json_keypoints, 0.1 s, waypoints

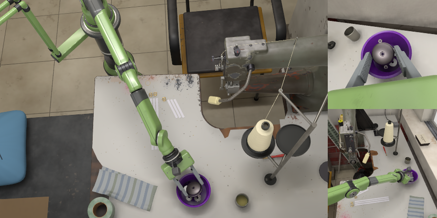R 731 -253 49, 79 -15 -59, -22 -97 -5, 60. Camera 921 -418 1406, -33 22 -92, 73 68 -10
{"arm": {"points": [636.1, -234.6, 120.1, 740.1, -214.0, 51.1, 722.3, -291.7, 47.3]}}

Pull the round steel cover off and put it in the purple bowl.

{"arm": {"points": [636.1, -234.5, 119.0, 739.0, -218.5, 49.8, 723.5, -286.9, 46.6]}}
